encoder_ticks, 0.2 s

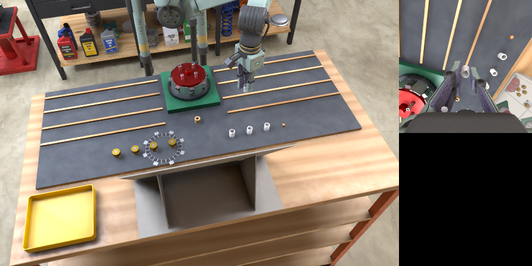R joints -77 111 75 100 67 99 43, 664 179 127, 1 1 -100, 95 32 1, 16. Torso joints 562. Base. Camera 1438 -110 926, -60 10 -79, 20 98 -3
1176,3314,2906,3189,2812,3179,2537,16,562,0,0,2048

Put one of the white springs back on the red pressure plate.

1137,3346,2858,3278,2740,3173,2381,11,562,0,0,2048
